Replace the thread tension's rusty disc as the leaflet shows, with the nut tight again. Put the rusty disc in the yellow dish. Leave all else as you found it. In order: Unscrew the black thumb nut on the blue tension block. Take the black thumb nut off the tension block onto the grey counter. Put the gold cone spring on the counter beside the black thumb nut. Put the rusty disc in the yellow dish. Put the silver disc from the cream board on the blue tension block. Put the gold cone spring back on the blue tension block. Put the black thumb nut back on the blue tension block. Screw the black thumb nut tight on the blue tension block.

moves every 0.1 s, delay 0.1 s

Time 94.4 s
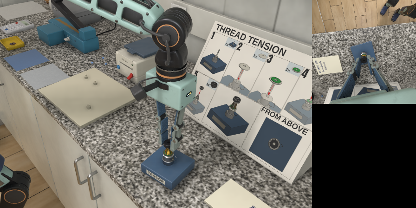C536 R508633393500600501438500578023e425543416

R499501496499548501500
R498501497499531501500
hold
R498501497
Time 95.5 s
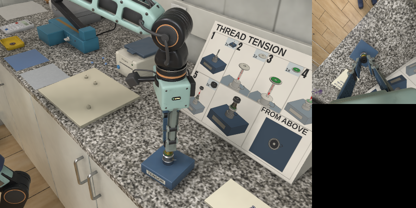C536 R508633393500600501480499598023e426544418

R499501498500470501500
R500500499500455500500
R500500500500448500500
R500500501501446500500
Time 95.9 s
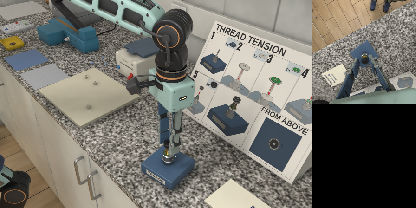C536 R507634392500600500442500582035e425543416

R500500500501446500500
R500500500500446500500
R500500500500445500500
R501500501501447500500
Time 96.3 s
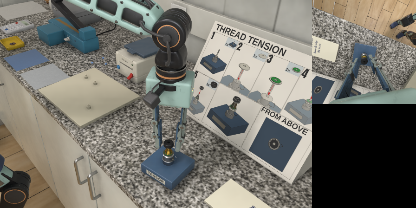C536 R507633392500600500401500514035e425542413

R500500500501446500500
R500500500500446500500
R500500500500446500500
R500500501501446500500
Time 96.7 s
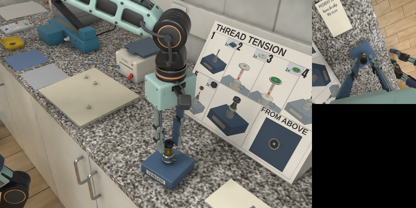C536 R507634392500600500422500438035e424541409

R500500500501447500500
R500500500500446500500
R500500501500446500500
R500500501500446500500
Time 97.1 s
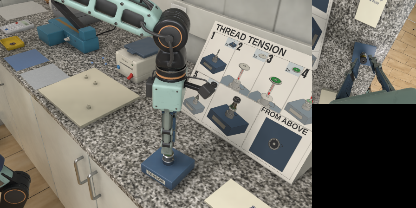C536 R507634392500600500490500400035e423541405

R500500500500445500500
R500500500500447500500
R500500500501446501500
R500500500500446501500
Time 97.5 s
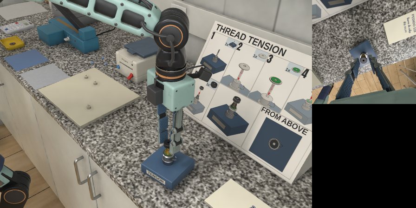C536 R507633392500600500565500424035e423541402

R500500500500446500500
R500500500501446500500
R500501500501446500500
R500501500500446500500
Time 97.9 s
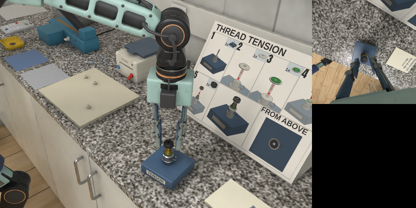C536 R507633392500600500600500495035e422543399

R500500501500447500500
R500499501501447500500
R500500500501447500500
R500500499500451499500
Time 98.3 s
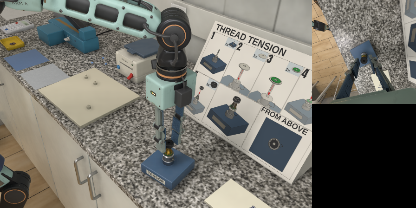C536 R507633392500600500565500576035e422545395

R500500500500468500500
R500500500500488500500
hold
hold
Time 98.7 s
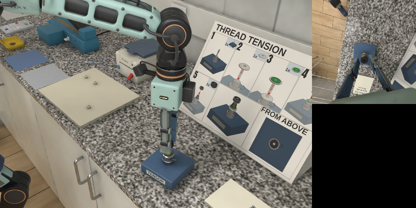C536 R507633392500600500532500595035e422545394

R500500500500506500480
R500500500500513500500
R500500500500529500500
R500500500500545500500
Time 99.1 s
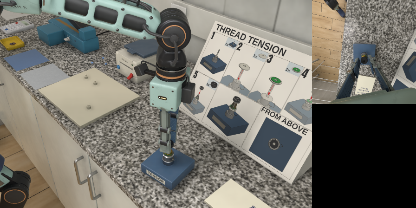C536 R507634392500600500541500591025e422544394

R500500499500552500500
R500500499499555500500
R500500499499555500500
R500500499499554500500
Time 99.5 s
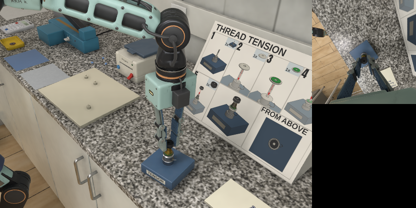C536 R507634392500600500591500541023e422543397

R500500499499553500500
R500500499499554500500
R500500499499554501500
R499500498499554501500
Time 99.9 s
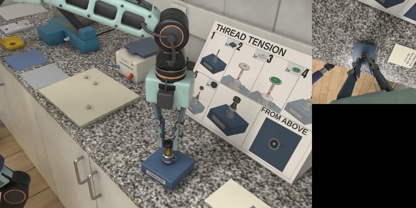C536 R507634392500600500593500463023e422542400

R499500498499555500500
R499499498499555500500
R499499498499554501500
R499499498499554501500
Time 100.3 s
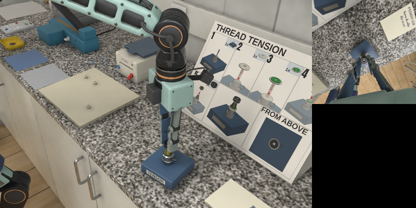C536 R508634392500600500537500407023e423541404

R499499498499554500500e501499505
R499499498499555500500
R499499498499554500500
R499499498499554500500
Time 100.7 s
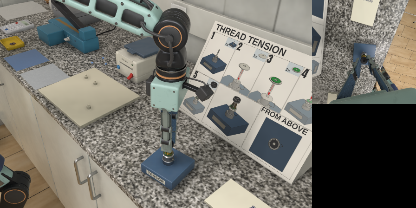C536 R508634392500600500458501409023e424541407

R499499498499555501500
R499499498499554501500
R499499498499554500500
R499499498499553500500
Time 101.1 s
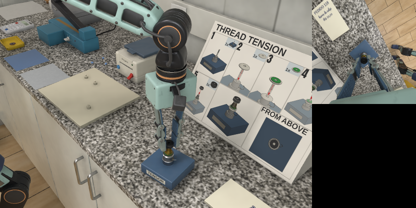C536 R508634392500600501405500467023e424542411

R499499498499554501500
R499499498499554501500
R499499498499555501500
R500499498499555501500
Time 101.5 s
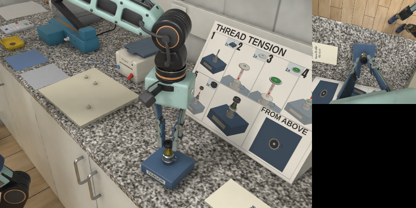C536 R507634392500600501416500554023e425542415

R500499497499554501500
R500499497499550500500
R500499497499532500500
hold
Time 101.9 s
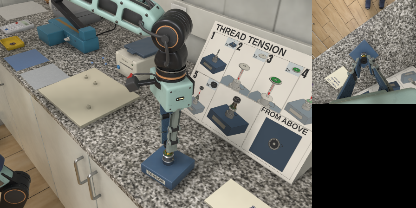C536 R507634393500600501470499595023e426543418

hold
R500499497499500500500
hold
R500500500500500500500
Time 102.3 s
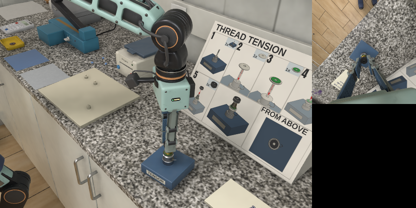C536 R507634393500600501479499598023e426544418

hold
hold
hold
R500499498499494500515
R500499497499487500512
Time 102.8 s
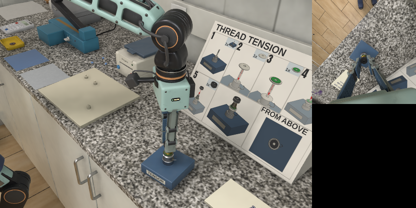C536 R507634393500600501480499598023e426544418

R500499497500471500500
R500500500500454500500
R500500501500448500500
R500500501500446500500
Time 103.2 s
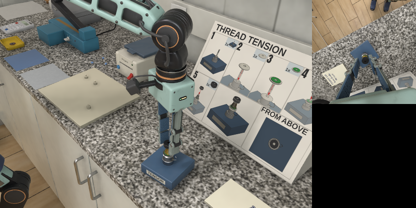C536 R507634391500600500442500581035e425543416

R500500500501446500500
R500500501501446501500
R500500500500447500500
R500501500500446500500
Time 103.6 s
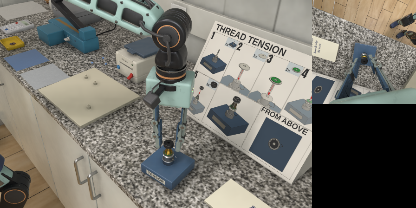C536 R507633392500600500401500514035e425542413

R499500500500446500500
R500500500501446500500
R500500501501447500500
R500500500500447500500
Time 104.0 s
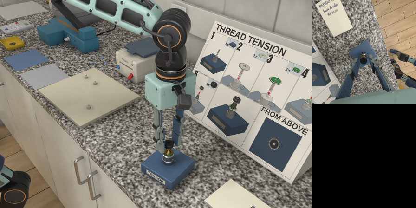C536 R507634392500600500422500437035e424541409

R500499500500446500500
R500499500500447500500
R500500500500446500500
R500501500500445500500
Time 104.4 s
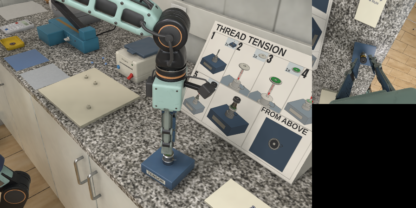C536 R507633392500600500490500401035e423541406

R500500501501446501500
R500500501501445501500
R500500500500447500500
R500501500500446500500
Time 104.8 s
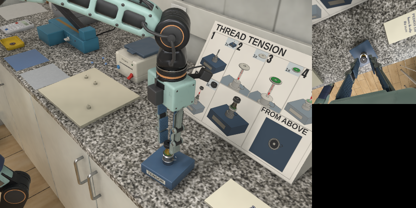C536 R507633392500600500565500424035e423542402

R500500500501446500500
R500500500501446500500
R500500500500445500500
R500500501500446500500
